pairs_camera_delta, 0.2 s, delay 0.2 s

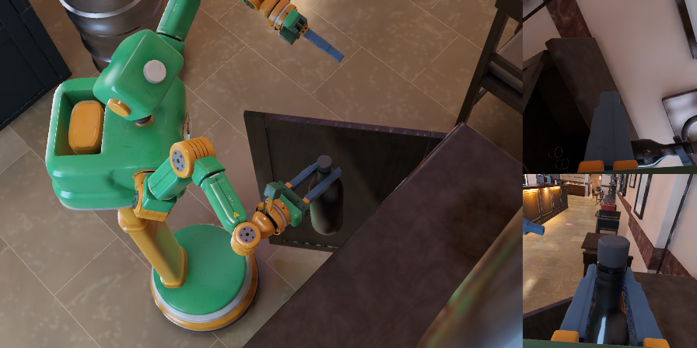R 134 -11 1396, 72 -59 38, 70 62 -37, 27. L 169 -261 1549, 79 61 -7, -10 1 -100, 0. Camera 2712, -8 -41 -91

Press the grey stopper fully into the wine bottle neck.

R: position x=-2 y=+24 z=+60 rotation rx=+0.5 ry=+1.6 rz=+5.6 grip=-27 | L: position x=+7 y=-28 z=+31 rotation rx=-6.1 ry=-9.7 rz=-1.8 grip=+1
